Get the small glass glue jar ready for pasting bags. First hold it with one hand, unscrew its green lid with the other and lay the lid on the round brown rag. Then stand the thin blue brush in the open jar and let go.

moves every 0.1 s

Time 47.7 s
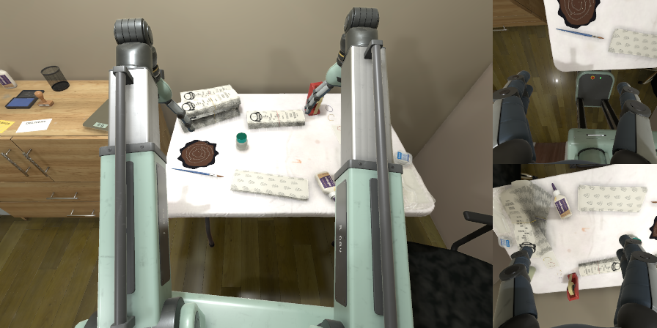C551 R567618407500600500400500509126t500425646i512574647m488574647e563565384 L443616386500600500600500491126t500575645i512426647m488426647e446565363

R500499500t500501500i500499500m500499500 L500499500t500499500i500501500m500501500
R497503501500502503500t500512500i500488500m500488500 L502501501500505500500t500488500i500512500m500512500
R493508503500506507500 L505503504500513500500i500512500m500512500
R488516505500510512500t500511499i500489499m500489499 L509507507500525500500t500489500i500511500m500511500
R484522507500514516500t500507499i500490499m500490499 L512509510500535500500t500493499i500511499m500511499
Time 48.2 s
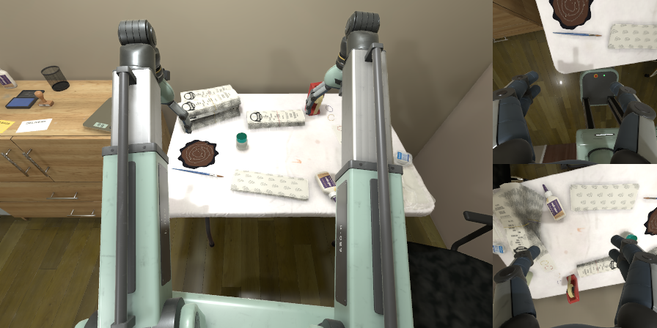C551 R564621408492600500402492516105t500438646i512560647m488560647e565567384 L445617387500600500597500474107t500562646i512439647m488439647e447566364

R479527508500518520500t500506500i500489500m500489500 L515512513500543500500t500494500i500511500m500511500
R476531509499521523500t500506500i500495500m500495500 L517514515500549500500t500494500i500511500m500511500
R474534510499522525500t500506500i500495500m500495500 L518515516500552500500t500494500i500512500m500512500
R474535510498523526500t500504500i500499500m500499500 L519515516500554500500t500493500i500512500m500512500
R473535510498523526500t500503501i500492500m500492500 L519516516500555500500t500492500i500505500m500505500
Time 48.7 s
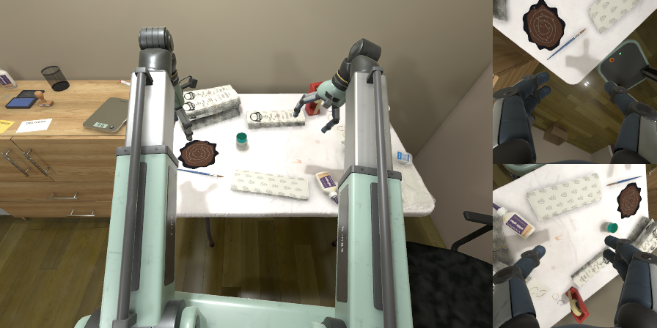C551 R553634412461592506418463543089t500446646i512552647m488552647e571581385 L451623393500600500558500418080t500553646i512456647m488456647e453570369

R473534510497524526500t500502500i500498500m500498500 L519516516500555500500t500491500i500505500m500505500
R473534510497524526500t500501500 L519516516500555500500t500491500i500503500m500503500
R473534510496525526500t500511500i500493500m500493500 L519516516500555499500t500499500i500501500m500501500
R474534509495525525500t500502500i500501500m500501500 L519515516500555499500t500496500i500507500m500507500
R474533508494524525500 L518515516500555499500i500501500m500501500
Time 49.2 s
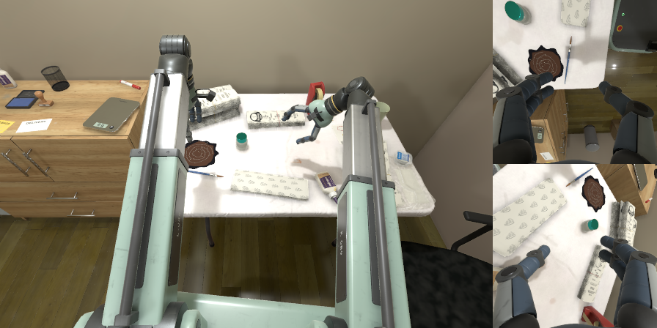C551 R541648417435573519456443569077t500452646i512547647m488547647e575603381 L459630400500600499484499401067t500545646i512461647m488461647e459576376

R475533508493524524500 L519515517501555500500t500496500
R475532508492524524500 L519515516501555500500t500495500i500502500m500502500
R475531508491524523500 L519516516500555500500t500498500i500499500m500499500
R475530508490524523500 L519516516500555500500
R476530508489524523500 L518516516500555500500
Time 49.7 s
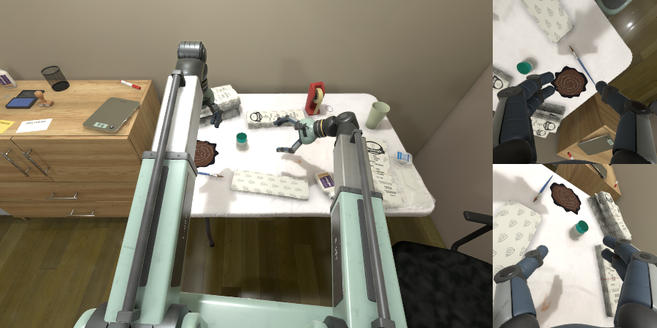C551 R532660420424555534497444582083t500450646i512550647m488550647e573624375 L466636406500600500424500435063t500541646i512461647m488461647e465581382

R477529507488524523500 L518516516500555500500
R477528507487523523500 L519515516500556500500
R478527507486523523500 L519515516500556500500
R477527507486522523500 L519515517500555500500
R477527507486522522500 L519515517500555499500
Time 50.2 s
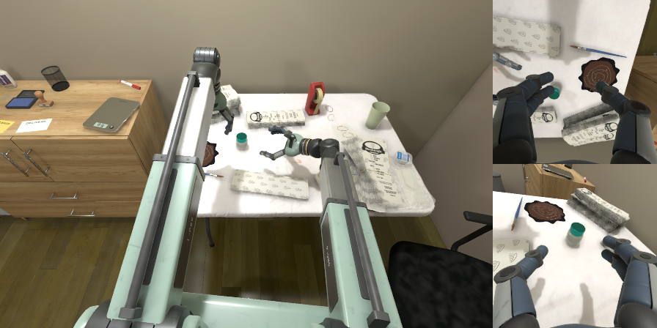C551 R521673424423536553544469584083t500450646i512550647m488550647e565642369 L475643414499600500401500515063t500541646i512460647m488460647e472587388

R478526506486522522500 L519516516500555499500
R478525506487522521500 L518516516500555499500
R481522505489519518500 L519516516501555500500
R485517504491514514500 L519515516501555500500
R491511502494509509500 L518515516501554500500
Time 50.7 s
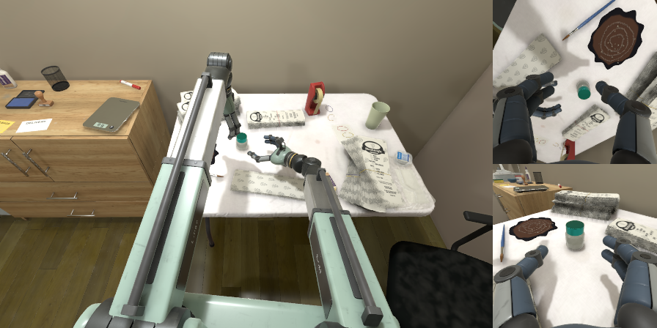C551 R513682427431527567569497572083t500450646i512550647m488550647e554655363 L482650420500600500440500580063t500541646i512460647m488460647e478592395

L517514515500553500500
L515512513500546500500
L513510510500536500500
L508506507500523500500
hold
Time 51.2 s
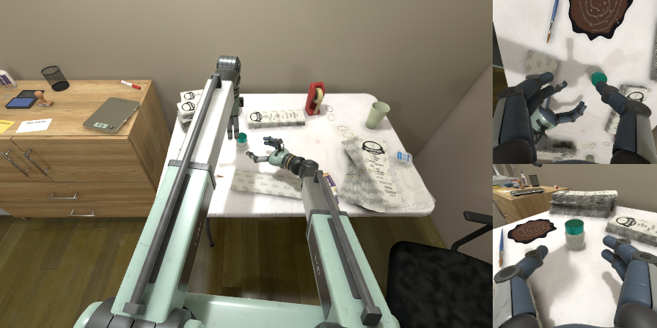C551 R513683427432526569571500570083t500450646i512550647m488550647e553657362 L488655425500600500490500600063t500541646i512460647m488460647e484596400

hold
hold
hold
R500499500
hold
R500498500
L500498499
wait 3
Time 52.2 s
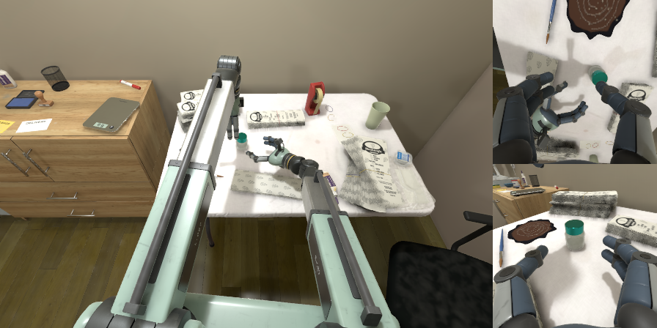C551 R513682427432526569571500570083t500450646i512550647m488550647e553657362 L488655425500600500492500600063t500541646i512460647m488460647e484596401

R495503504i500499500m500499500
R490508509t500504500i500496500m500496500
R482515517t500500499i500499500m500499500
R476521524t500505500i500496500m500496500
R474522527t500502500
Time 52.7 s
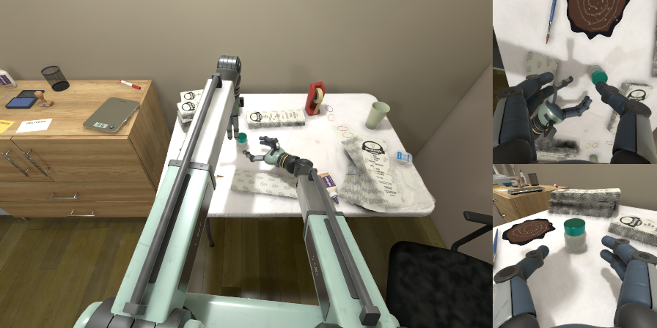C551 R508686432432526569571500570079t500451645i512547647m488547647e549660367 L488655425500600500492500600063t500541646i512460647m488460647e484596401

R474520526t500505500i500495500m500495500
R477515523t500502500i500496500m500496500
R480510519t500502500i500495500m500495500
R484506516t500502500i500496500m500496500
R487504513t500504500i500495500m500495500
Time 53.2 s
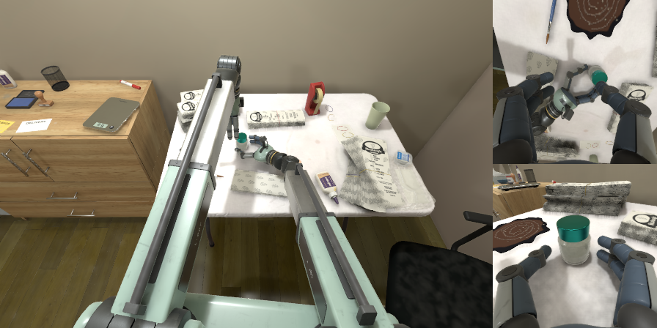C551 R499693441432526569571500570069t500455646i512541647m488541647e541667376 L488655425500600500492500600063t500541646i512460647m488460647e484596401

R491502509t500505500
R494501505t500505500
Rt500504500i500496500m500496500
Rt500501500i500499500m500499500
Rt500501500
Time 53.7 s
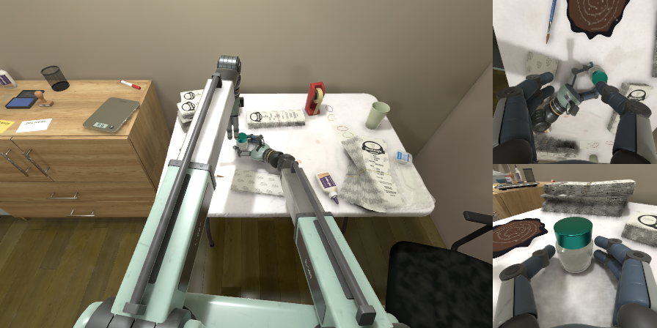C551 R496694443432526569571500570059t500461646i512537647m488537647e539668379 L488655425500600500492500600063t500541646i512460647m488460647e484596401

Rt500505500i500495500m500495500
hold
Rt500505500i500495500m500495500
Rt500505500i500495500m500495500
Rt500505500i500495500m500495500
Rt500501500i500499500m500499500
Rt500510497i500493498m500493498
Rt500520494i500486496m500485496
Rt500528490i500480494m500479494
Rt500526491
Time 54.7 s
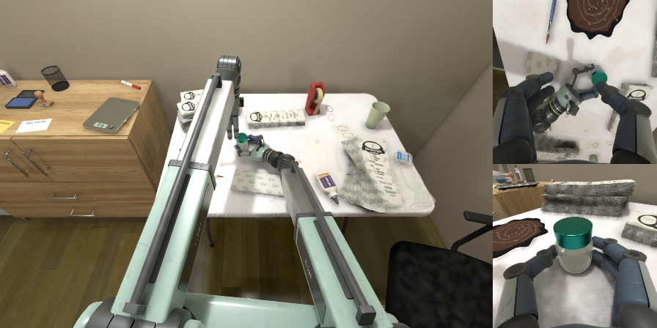C551 R496694443432526569571500570045t500469645i512530646m488531646e539668379 L488655425500600500492500600063t500541646i512460647m488460647e484596401

Rt500527491i500479494
Rt500526491m500479494
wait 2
R500493498 Lt500497500i500502500m500502500
R499488495 L500500500t500493499i500505499m500505499
R498481487 L503505502500501500500t500497500i500502500m500502500
R496480478 L505512504t500500499
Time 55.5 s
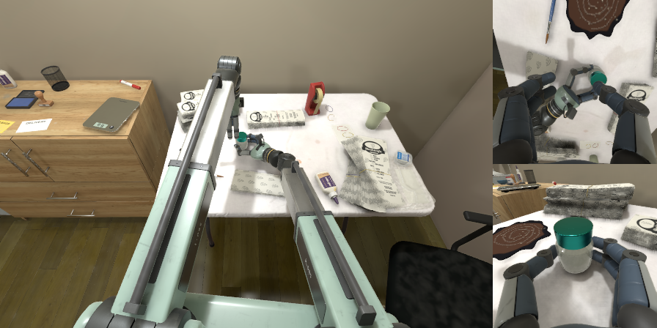C551 R496690441432526569571500570045t500469645i512530646m488531646e539665377 L488656425500600500493500600056t500537645i512463646m488463646e484597401

R494484470 L510522508500502500500t500502500
R493491466 L513528510
R494496470 L513528510
R495499477 L510522508501501500500
R497499486 L506514505
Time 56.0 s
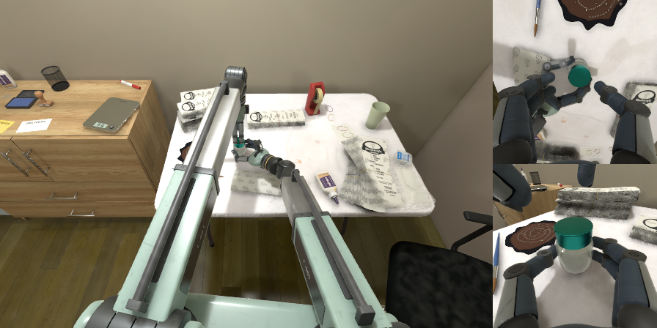C551 R494688430432526569571500570045t500469645i512530646m488531646e537661366 L492666429500600500494500600059t500538645i512462647m488462647e488605404

hold
R500499498
hold
hold
L500504499t500498500i500502500m500502500
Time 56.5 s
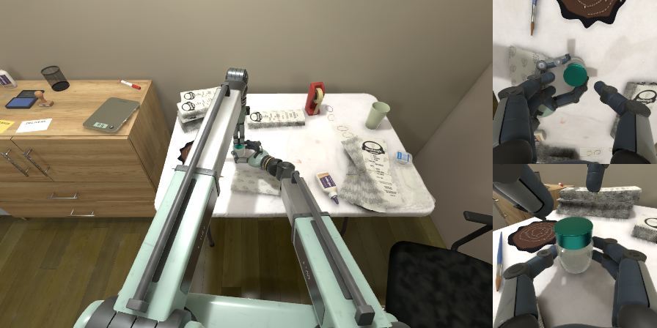C551 R494688429432526569571500570045t500469645i512530646m488531646e537661364 L493667429500600500495500600059t500538645i512463647m488463647e488607405

L500511499t500494500i500505500m500505500
L500519499t500497500i500502500m500502500
L500523499t500500501
L500522499t500502500
L500518499
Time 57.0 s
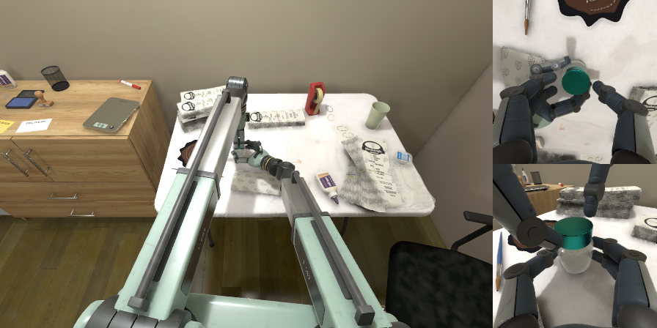C551 R494688429432526569571500570045t500469645i512530646m488531646e537661364 L493675429500600500495500600054t500536646i512465647m488465647e488613404

L500511500
L500505500
hold
hold
Lt500495500i500505500m500505500
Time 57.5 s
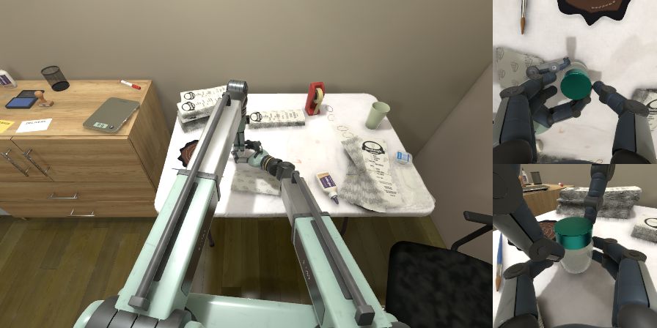C551 R494688429432526569571500570045t500469645i512530646m488531646e537661364 L493677429500600500495500600055t500537645i512465647m488465647e488615404

hold
Lt500495500i500505500m500505500
Lt500495500i500505500m500505500
Lt500495500i500505500m500505500
Lt500501500i500505500m500505500
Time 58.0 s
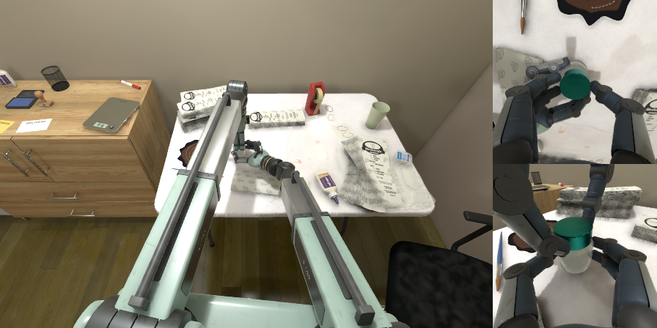C551 R494688429432526569571500570045t500469645i512530646m488531646e537661364 L493677429500600500495500600042t500531646i512472647m488472647e488615404

Lt500501500i500505500m500505500
Li500505500m500505500
Lt500499500i500501500m500501500
Lt500489497i500506498m500506498
Lt500479494i500513496m500513496
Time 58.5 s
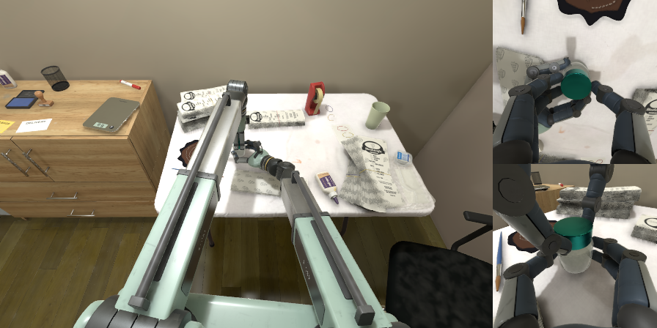C551 R494688429432526569571500570044t500469645i512530646m488531646e537661364 L493677429500600500495500600038t500531645i512475647m488475647e488615404

Lt500472490i500519493m500519493
Lt500474491i500519493m500519493
Lt500474491i500521493m500521493
hold
hold
L500499499500492500500
